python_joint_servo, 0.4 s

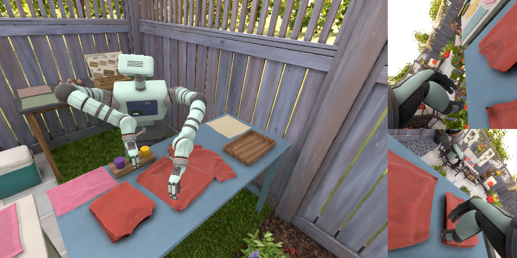R joints 132 50 -111 113 86 -65 113, 552 -50 124, 0 0 -100, 99 11 0, 27, tips 13 20 105, 18 59 105, 4 59 106. L joints 120 42 -117 64 99 -24 29, 773 113 124, 30 8 -95, -82 53 -21, 27, tips 13 -19 104, 18 -59 105, 3 -59 105. Torso joints 130. Base. Camera 1296 28 775, -82 23 -53, 24 97 4
right.servo_j([2.310, 0.876, -1.939, 1.976, 1.506, -1.136, 1.970])
right.gripper.move(0.027)
right.move_thumb(0.013, 0.020, 0.105)
right.move_index(0.018, 0.059, 0.105)
right.move_middle(0.004, 0.059, 0.106)
left.servo_j([2.097, 0.737, -2.050, 1.112, 1.730, -0.416, 0.510])
left.gripper.move(0.027)
left.move_thumb(0.013, -0.019, 0.104)
left.move_index(0.018, -0.059, 0.105)
left.move_middle(0.003, -0.059, 0.105)
torso.move(0.130)
base.move(0.000, 0.000, 0.000)

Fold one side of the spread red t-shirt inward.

right.servo_j([2.309, 0.877, -1.939, 1.975, 1.505, -1.134, 1.968])
right.move_thumb(0.013, 0.019, 0.104)
right.move_middle(0.004, 0.060, 0.105)
left.servo_j([2.094, 0.733, -2.047, 1.106, 1.735, -0.419, 0.504])
left.move_thumb(0.013, -0.020, 0.104)
left.move_middle(0.003, -0.059, 0.106)
base.move(0.001, -0.004, 0.014)
